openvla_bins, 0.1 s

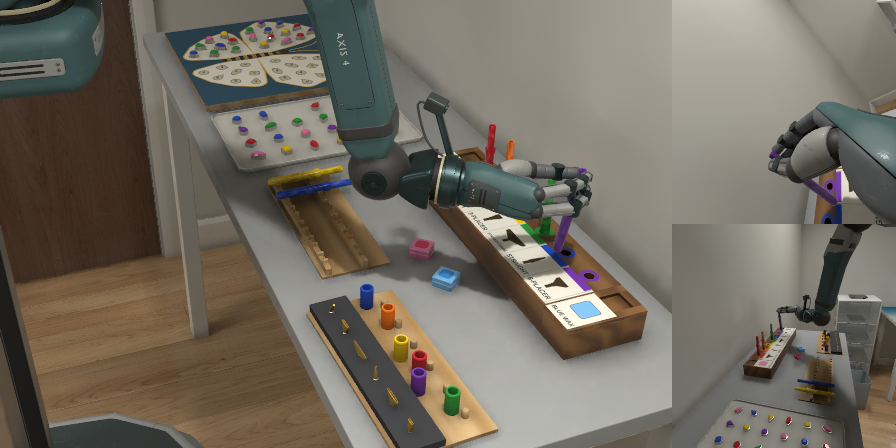R 288 -55 1119, 91 -19 36, 40 55 -73, 5, tips 15 37 124, 21 56 125, 4 57 125. Base. Camera 747, -1 -84 -55

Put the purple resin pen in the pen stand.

134 131 125 129 134 122 0 128 128 128 128 128 128 128 128 128 128 128 128
